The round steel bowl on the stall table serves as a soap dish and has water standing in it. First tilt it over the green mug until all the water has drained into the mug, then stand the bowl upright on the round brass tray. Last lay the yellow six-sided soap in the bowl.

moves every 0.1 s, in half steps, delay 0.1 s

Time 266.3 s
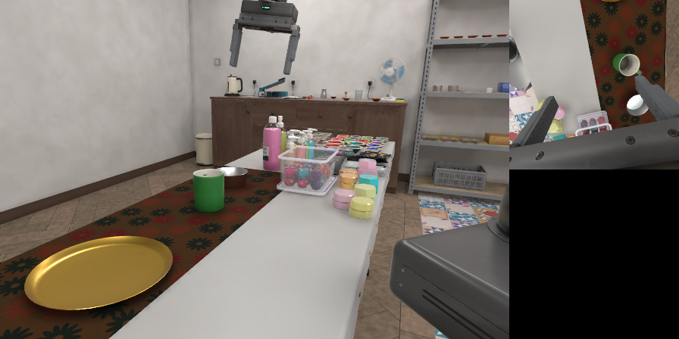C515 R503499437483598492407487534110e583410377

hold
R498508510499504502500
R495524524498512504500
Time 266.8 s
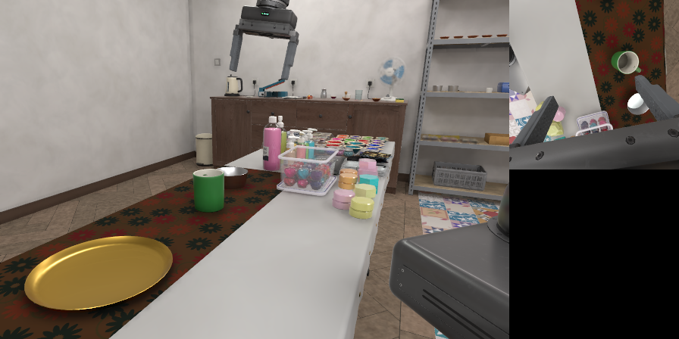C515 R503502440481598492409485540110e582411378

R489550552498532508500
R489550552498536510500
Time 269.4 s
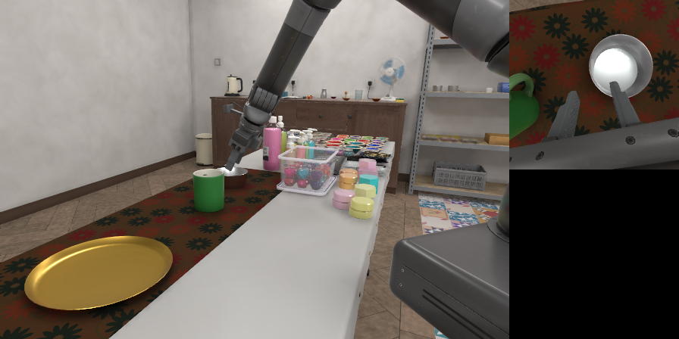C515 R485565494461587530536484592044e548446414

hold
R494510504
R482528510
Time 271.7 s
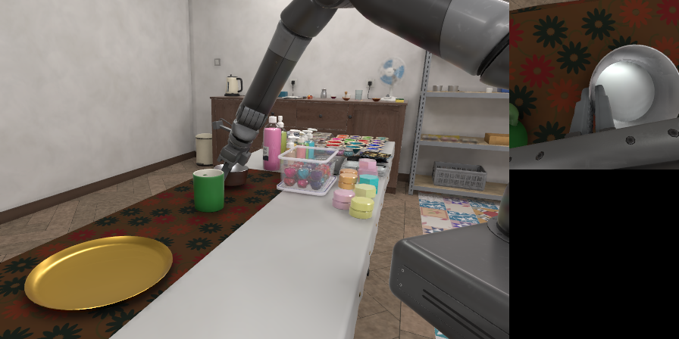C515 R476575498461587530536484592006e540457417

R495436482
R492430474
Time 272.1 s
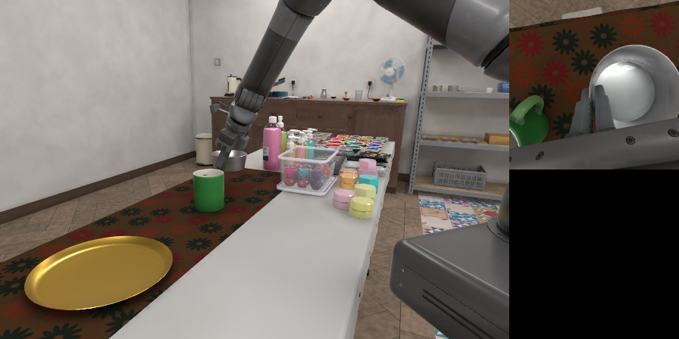C515 R475564494461587530536484592006e541450410

R484434440500502500500
R481448430
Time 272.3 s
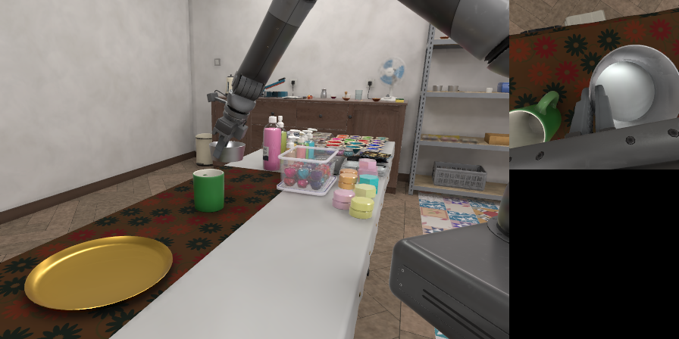C515 R474556488461587530536485592006e541444404

R479460422
R477472417492500503500
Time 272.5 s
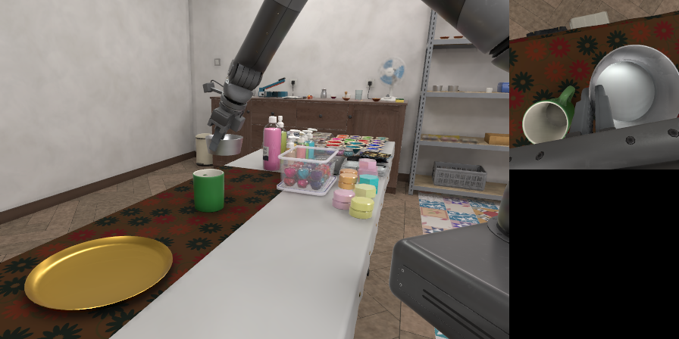C515 R471549479461587530537485592006e541438393

R475480411483500508500
R474486409473500510500
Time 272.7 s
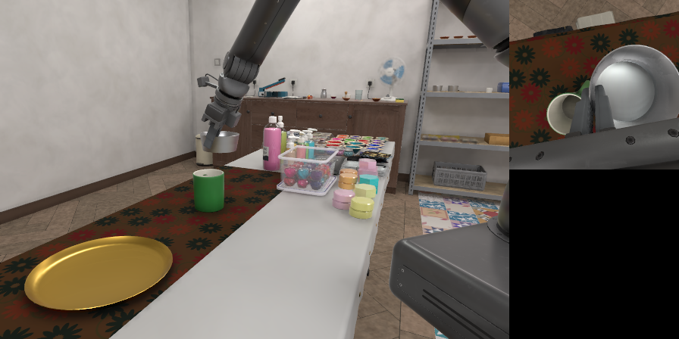C515 R469546472460587528537487592006e542436391

R473490406468500512500
R475492410470500513500
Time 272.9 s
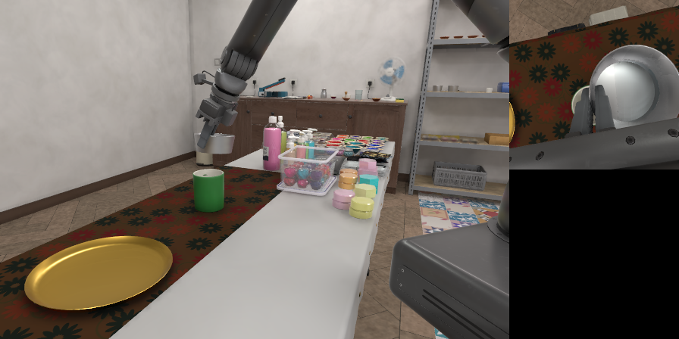C515 R467545462457588520538497593006e544433389

R477496417474500513500
R478498424481500509500
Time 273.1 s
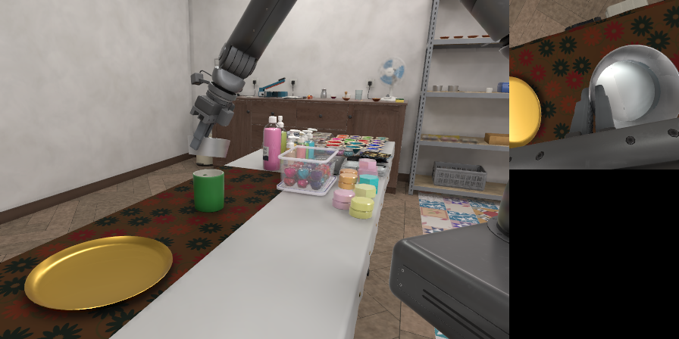C515 R464544452453588510538509592006e546431389

R482500434487500505500
R486502445492500503500
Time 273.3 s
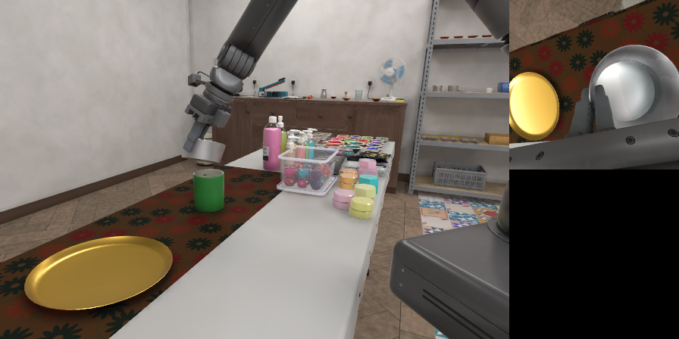C515 R462544443450587504537518591006e548430388

R490502456495500502500
R492502465
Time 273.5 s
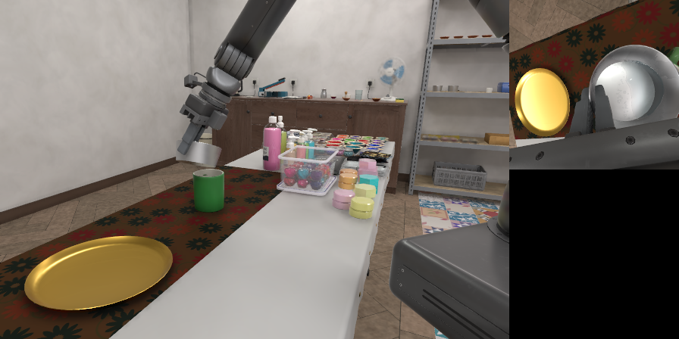C515 R460544437449586501537521590006e548429387

R492502474
hold
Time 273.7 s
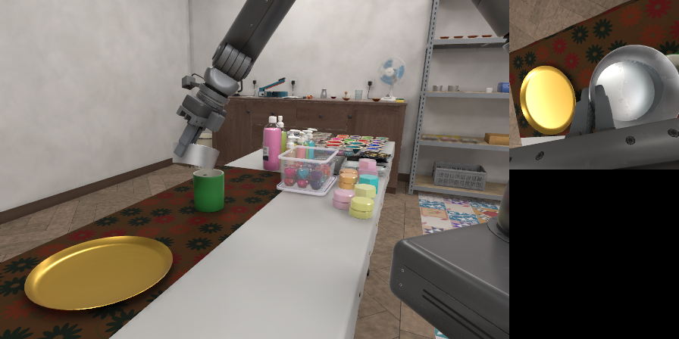C515 R459545433449586500537523590006e548429386

R500500496
hold
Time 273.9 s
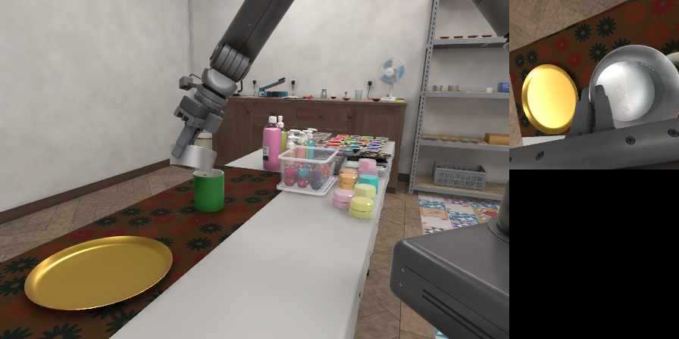C515 R459545431449586499537523590006e548429385

hold
hold
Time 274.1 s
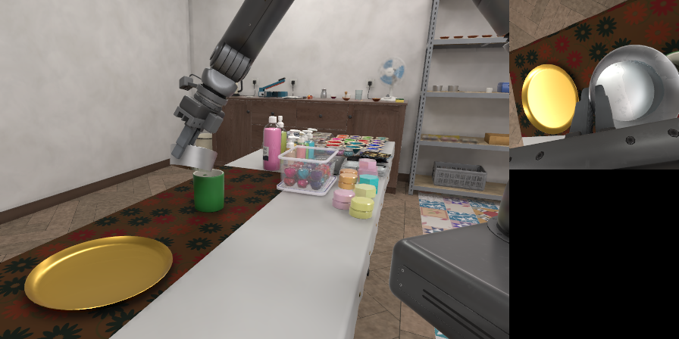C515 R459545431449586499537523590006e548429385

hold
hold
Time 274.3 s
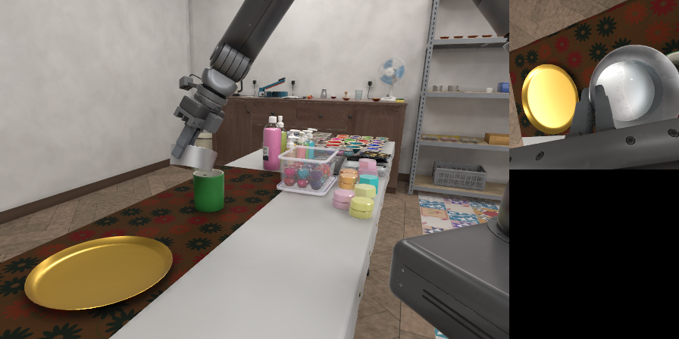C515 R459545431449586499537523590006e548429385

hold
hold
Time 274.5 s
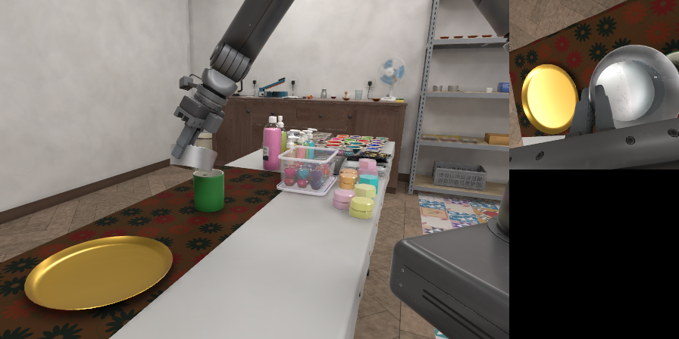C515 R459545431449586499537523590006e548429385

hold
hold
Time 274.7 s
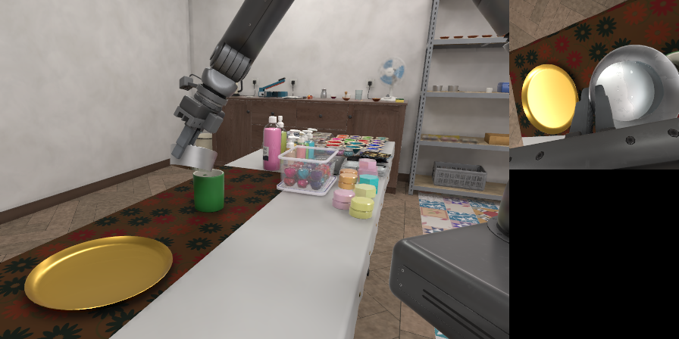C515 R459545431449586499537523590006e548429385

hold
hold
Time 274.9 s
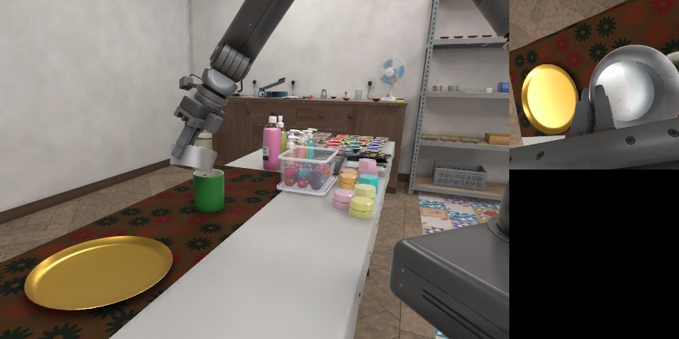C515 R459545431449586499537522590006e548429385

hold
hold
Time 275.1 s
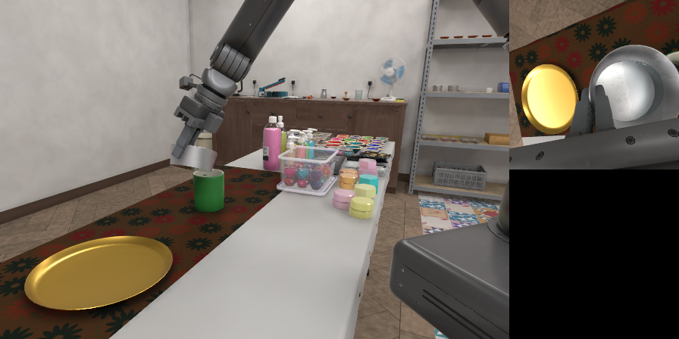C515 R459545431449586499537522590006e548429385

hold
hold
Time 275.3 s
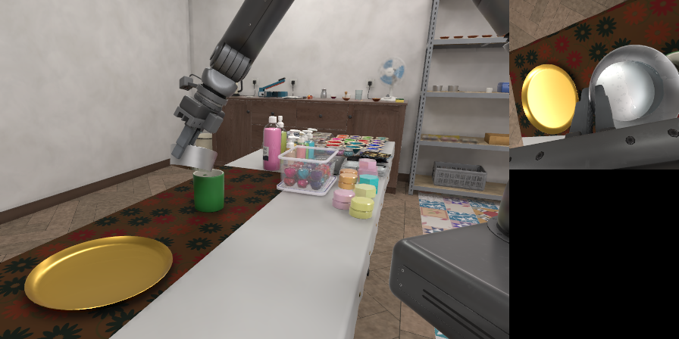C515 R459545431449586499537522590006e548429385

hold
hold
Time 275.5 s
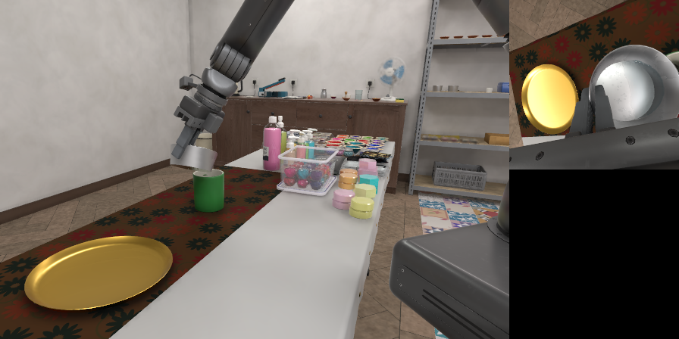C515 R459545431449586499537522590006e548429385

hold
hold
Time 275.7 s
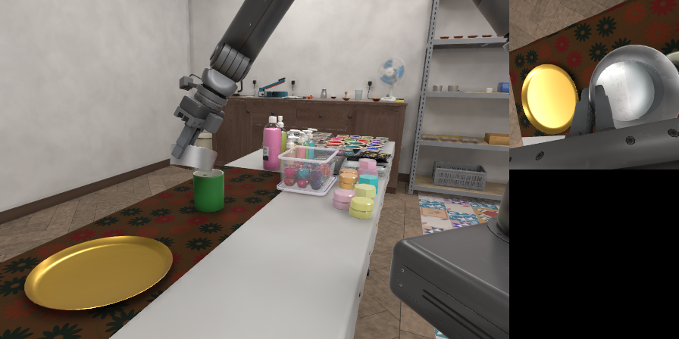C515 R459545431449586499537522590006e548429385

hold
hold
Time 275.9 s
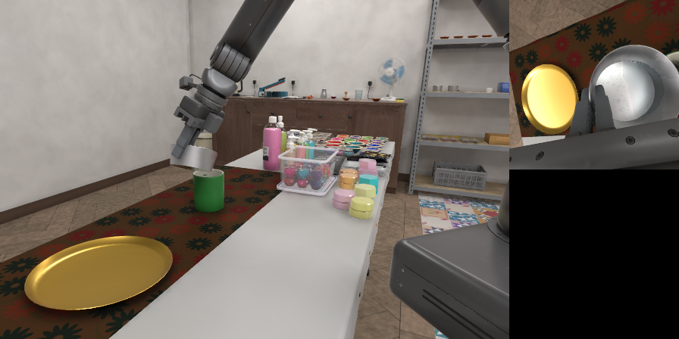C515 R459545431449586499537522590006e548429385

hold
hold
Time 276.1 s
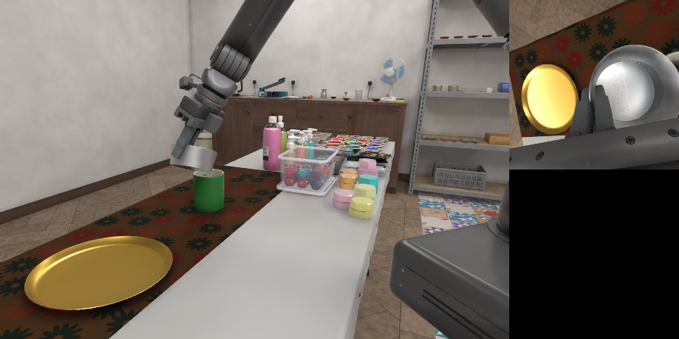C515 R459545431449586499537522590006e548429385

hold
hold
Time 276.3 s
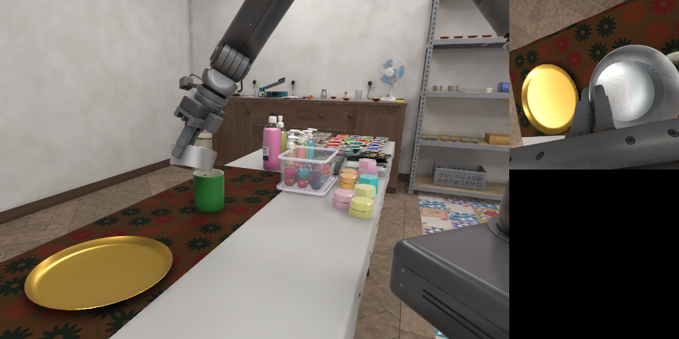C515 R459545431449586499537522590006e548429385

hold
hold
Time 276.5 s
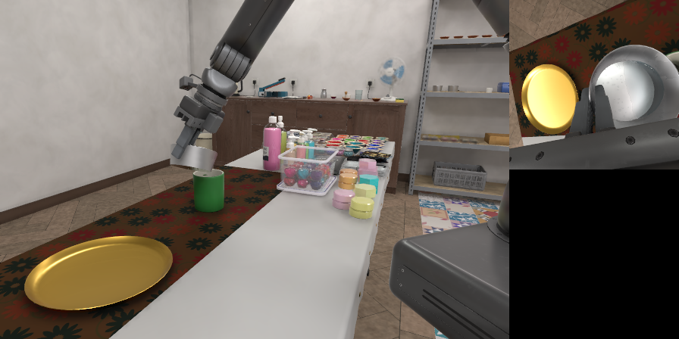C515 R459545431449586499537522590006e548429385

hold
R501494503494500504500
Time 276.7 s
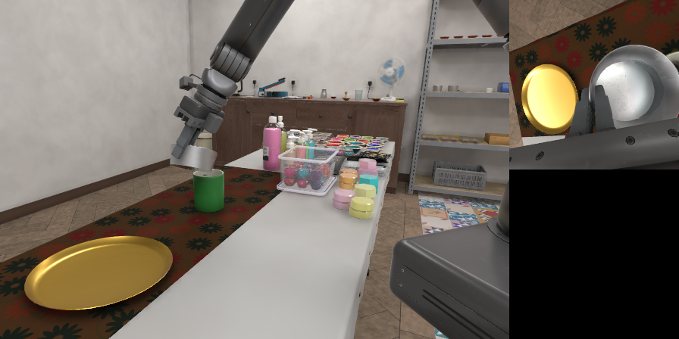C515 R459545431449586499537522590006e548429385

R501488507486500507500
R505482513476500509500
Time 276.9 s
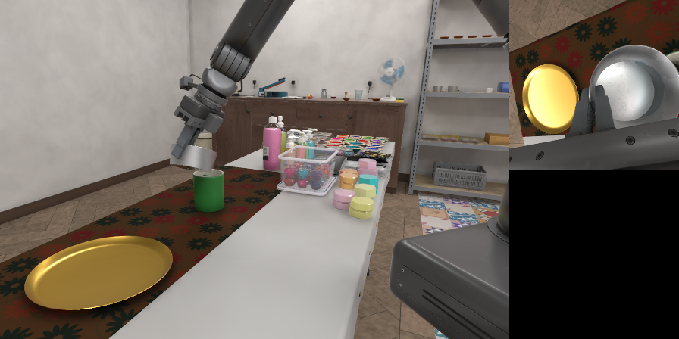C515 R459545431448585498537524590006e549429386

R504480515471500511500
R505478518470500513500
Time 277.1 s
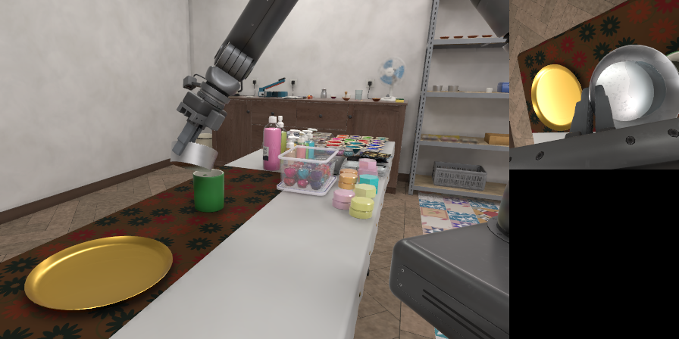C515 R459542433445583489536536586006e551429392

R506480516472500514500
R506482516474500513500
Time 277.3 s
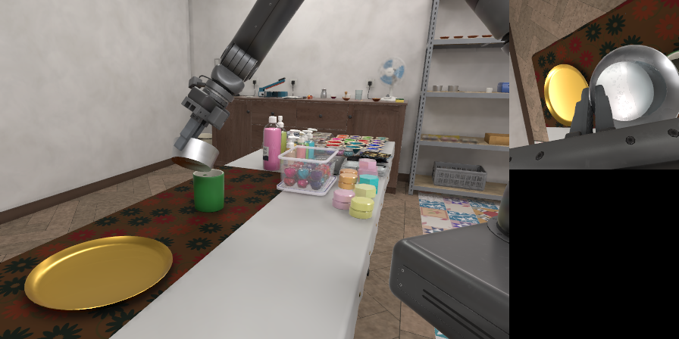C515 R460541434442579482534544583006e552430394

R505488513478500510500
R503490512481500509500
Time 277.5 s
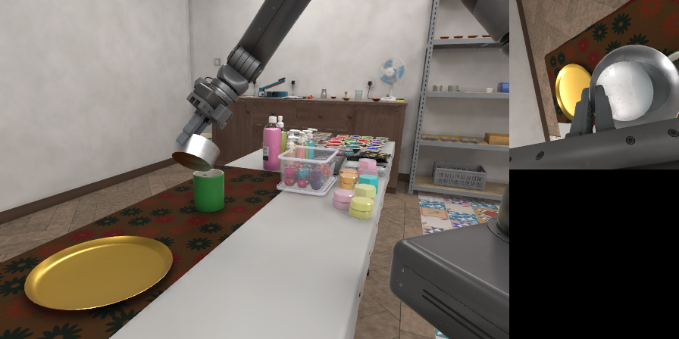C515 R460539436438574474532554578006e553431399

R504490511483500508500
R506490511483500508500
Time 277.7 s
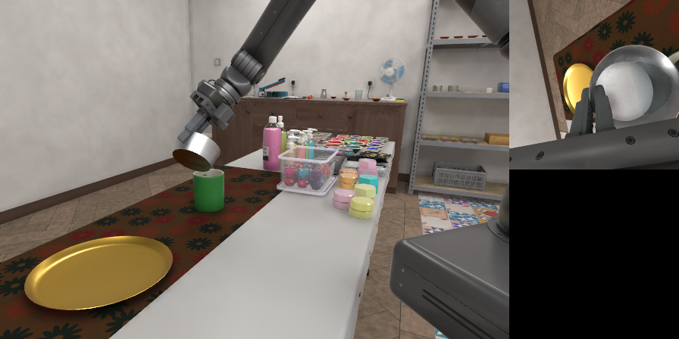C515 R461538437436570468530560574006e554433402

R506492511483500508500
R506492511483500508500
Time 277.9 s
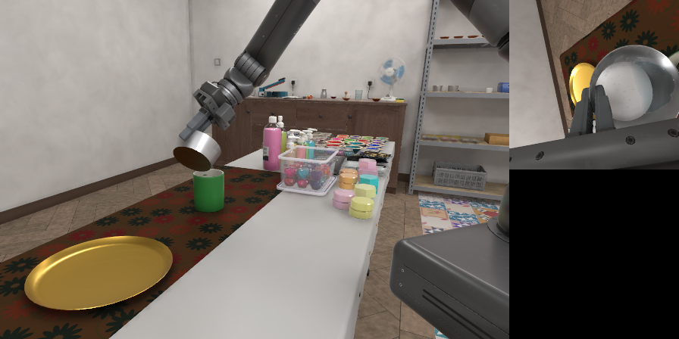C515 R461537439434565463528567569006e555435406

R504492511483500508500
R503494512481500507500
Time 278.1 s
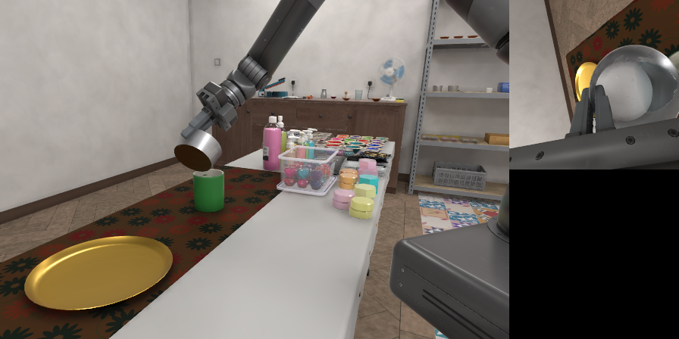C515 R462536440433562460527571565006e555436408

R505494513481500507500
R508494512483500508500
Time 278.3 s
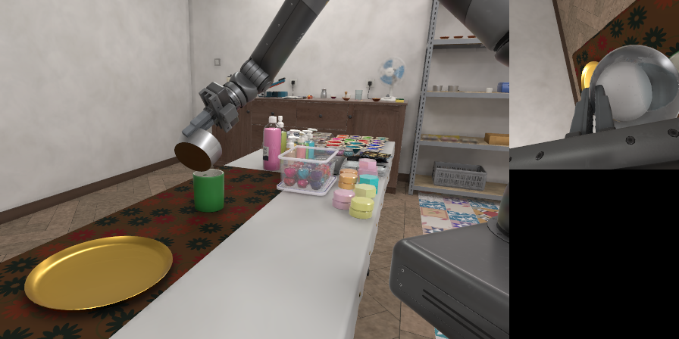C515 R462536441431558456525576560006e555438411

R505494513483500508500
R505496513483500508500
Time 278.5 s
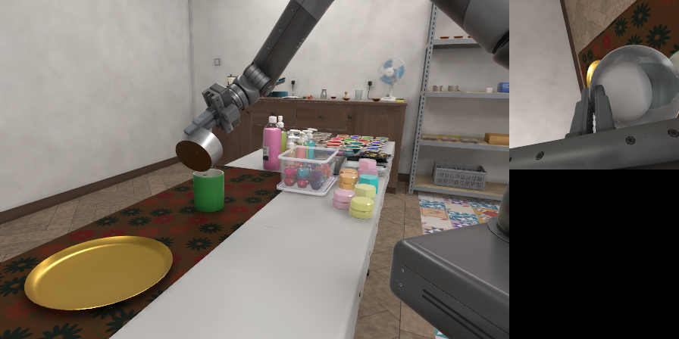C515 R463535443429551451522581554006e556441415

R507496514483500508500
R507494514483502508500
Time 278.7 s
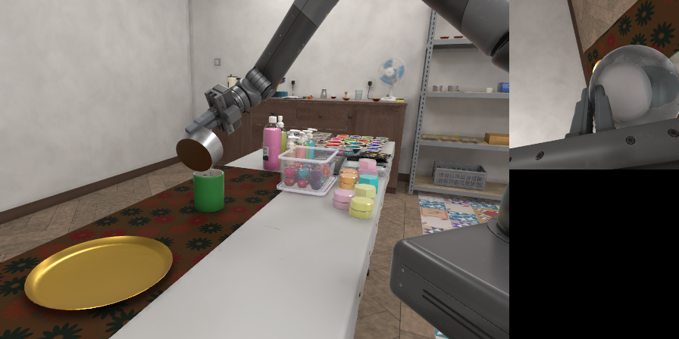C515 R463535444428548449520584550006e556442417

R507496514481500507500
R507496514481500509500
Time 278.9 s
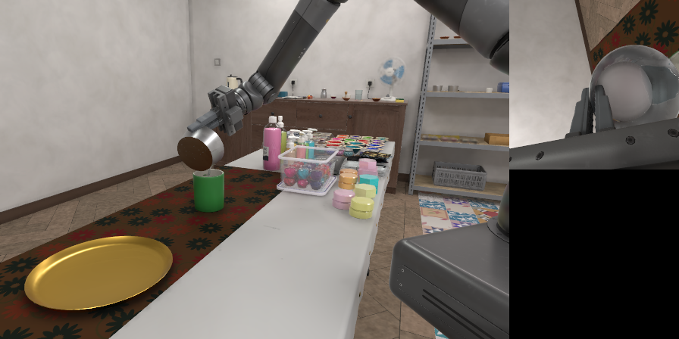C515 R464534446427541446518589542006e557445421

R506496516482500510500
R506496516483500508500
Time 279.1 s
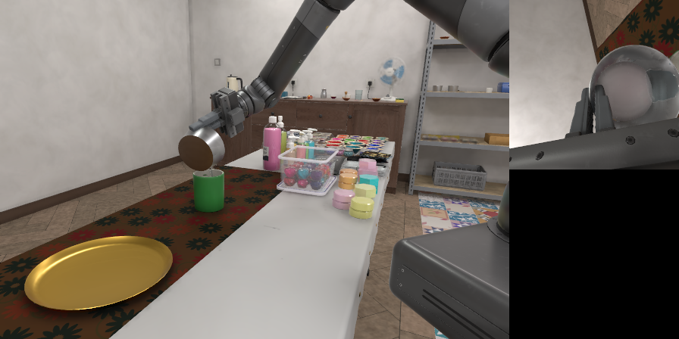C515 R465534447426536443516591538006e557447423

R506496516481500507500
R508496517481500509500
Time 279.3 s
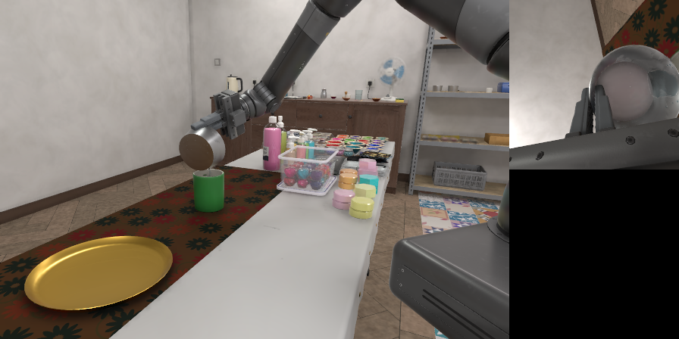C515 R465533449425529441512595530006e558451427

R511496520478500510500
R509494524474500513500
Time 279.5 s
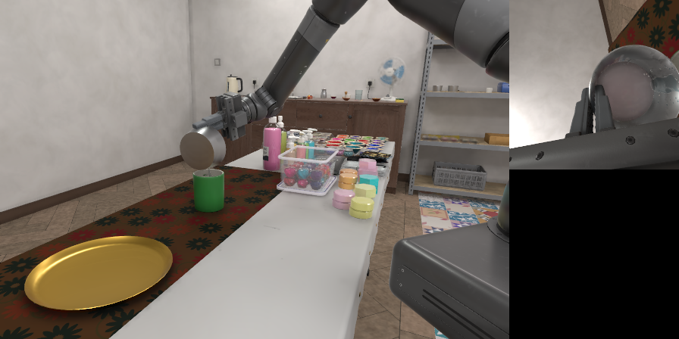C515 R466533451424522439509597523006e559454431

R510496527473500512500
R512496527473500512500
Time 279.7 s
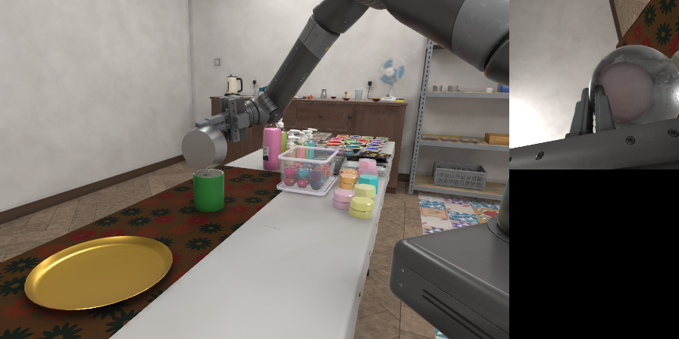C515 R467532454423512437505599513006e560459435

R511496525473500512500
R509498519478500510500
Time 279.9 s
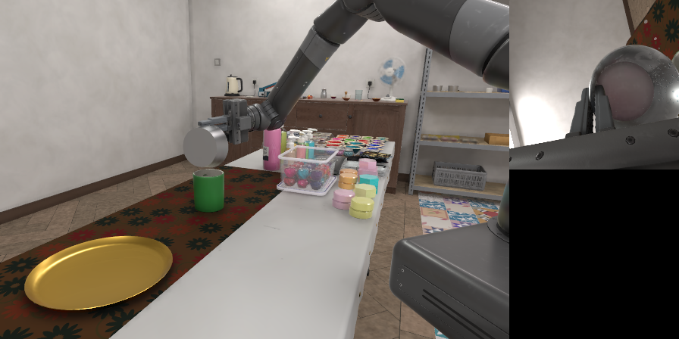C515 R468532456423505436502600505006e561462437

R507498514483500508500
R504498506
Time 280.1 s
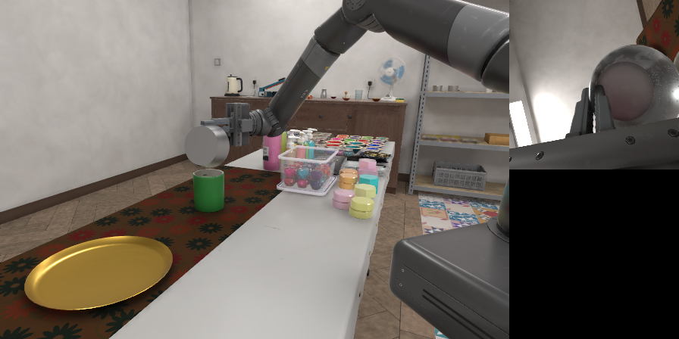C515 R469532459423495436498600495006e562467440

R501500503497502501500
hold
